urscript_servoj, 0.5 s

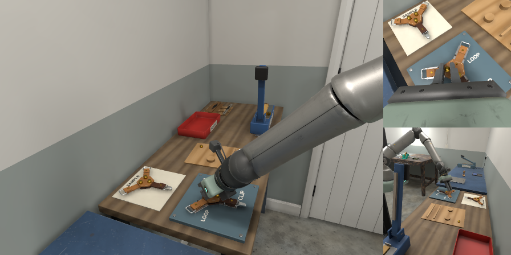R joints -55 49 -44 111 -29 8 -92, 614 97 52, 56 -34 -75, -52 -85 0, 14. Torso joints 542. Base. Camera 409 617 516, 39 -82 -41, -91 -41 -5
servoj([-0.9565, 0.8510, -0.7609, 1.9356, -0.4996, 0.1366, -1.6057])
rq_move(224)
set_torso([0.542])
set_base([0.000, 0.000, 0.0000])

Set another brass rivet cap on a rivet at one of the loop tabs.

servoj([-0.9450, 0.8653, -0.7476, 1.9302, -0.4976, 0.1304, -1.6022])
rq_move(255)
set_base([0.000, 0.000, 0.0001])
